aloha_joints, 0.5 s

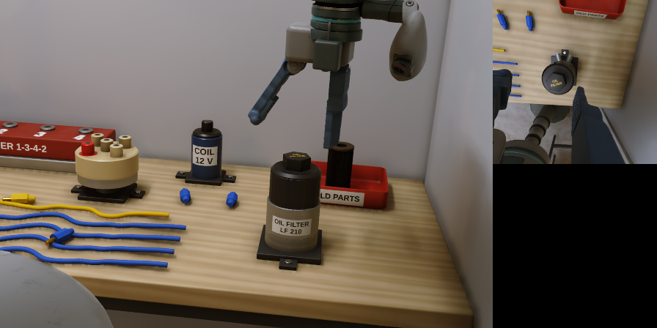R joints 27 42 87 0 49 165, 587 -287 175, 2 0 -100, -22 -98 0, 90. Torso joints 254. Camera -271 -270 429, 94 10 -33, 12 -99 4
[0.478, 0.740, 1.518, 0.008, 0.864, 2.880, 1.00, 0.254]

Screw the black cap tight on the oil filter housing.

[0.485, 0.463, 1.871, 0.035, 0.566, 2.634, 1.00, 0.254]
